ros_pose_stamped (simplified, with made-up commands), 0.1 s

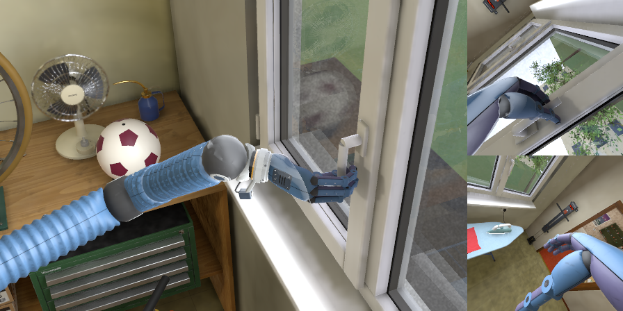R 527 106 1726, 0 0 -100, 100 0 0, 116, tips 15 -27 139, 23 111 142, 6 111 142, -11 111 137. L 567 957 1502, 34 92 -17, -94 34 -2, 15, tips 18 -27 147, 21 -59 142, 5 -55 140, -11 -57 137. Camera 1086 198 2275, -58 53 -62, 70 71 -5
right_pose: {position: {x: 0.5271, y: 0.1061, z: 1.7265}, orientation: {x: -0.707, y: -0.707, z: 0.002, w: 0.000}}
right_gripper: {position: 0.1162}
right_thumb: {thumb_x: 0.0150, thumb_y: -0.0270, thumb_z: 0.1387}
right_index: {index_x: 0.0230, index_y: 0.1107, index_z: 0.1422}
right_middle: {middle_x: 0.0061, middle_y: 0.1109, middle_z: 0.1421}
right_ring: {ring_x: -0.0106, ring_y: 0.1115, ring_z: 0.1375}
left_pose: {position: {x: 0.5674, y: 0.9568, z: 1.5023}, orientation: {x: -0.442, y: 0.623, z: 0.364, w: 0.533}}
left_gripper: {position: 0.0149}
left_thumb: {thumb_x: 0.0175, thumb_y: -0.0275, thumb_z: 0.1468}
left_index: {index_x: 0.0212, index_y: -0.0594, index_z: 0.1416}
left_middle: {middle_x: 0.0054, middle_y: -0.0555, middle_z: 0.1397}
left_ring: {ring_x: -0.0106, ring_y: -0.0568, ring_z: 0.1367}

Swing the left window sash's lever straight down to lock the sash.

right_pose: {position: {x: 0.5273, y: 0.1060, z: 1.7265}, orientation: {x: -0.707, y: -0.707, z: 0.002, w: 0.000}}
left_pose: {position: {x: 0.5598, y: 0.9396, z: 1.5014}, orientation: {x: -0.444, y: 0.622, z: 0.363, w: 0.533}}
left_gripper: {position: 0.0430}
left_thumb: {thumb_x: 0.0140, thumb_y: -0.0090, thumb_z: 0.1437}
left_index: {index_x: 0.0222, index_y: -0.0724, index_z: 0.1426}
left_middle: {middle_x: 0.0055, middle_y: -0.0715, middle_z: 0.1417}
left_ring: {ring_x: -0.0106, ring_y: -0.0721, ring_z: 0.1373}
